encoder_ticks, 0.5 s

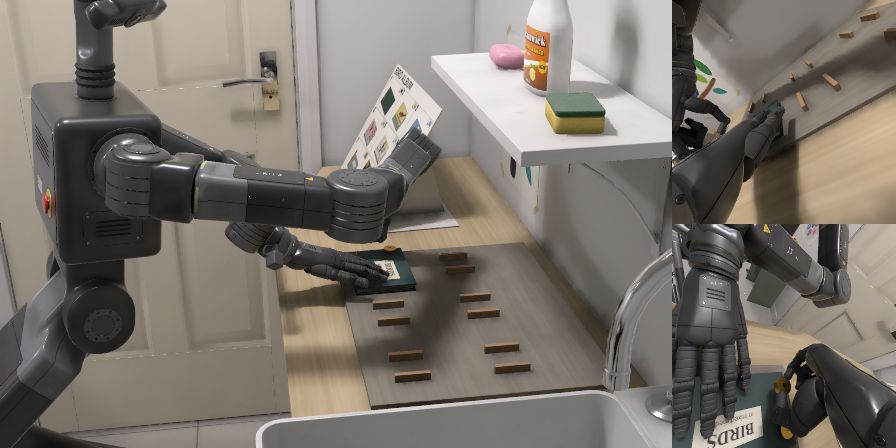R joints 87 30 -85 75 119 -83 -84, 486 -93 836, 0 0 -100, -59 81 0, 10, tips 18 30 107, 18 63 108, 6 45 63, -10 43 56, -22 42 51. L joints 65 -7 -95 100 9 -97 89, 383 -178 769, 22 -5 -97, -95 20 -22, 29, tips 56 -104 74, 27 -144 97, 4 -153 102, -18 -145 97, -40 -123 85. Torso joints 217. Base. Camera -217 -1505 1560, 38 83 -40, 90 -43 -3
3038,2388,1083,2907,3398,1102,1094,10,18,30,107,18,63,108,6,45,63,-10,43,56,-22,42,51,2785,1964,971,3184,2146,943,3066,29,56,-104,74,27,-144,97,4,-153,102,-18,-145,97,-40,-123,85,217,0,0,2048

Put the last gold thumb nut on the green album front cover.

3036,2275,1065,2777,3396,1054,986,0,17,39,102,20,52,102,6,45,63,-10,44,55,-21,41,51,2779,1966,987,3169,2186,955,3050,15,56,-103,74,26,-144,97,5,-128,122,-18,-145,97,-40,-122,86,216,0,0,2048
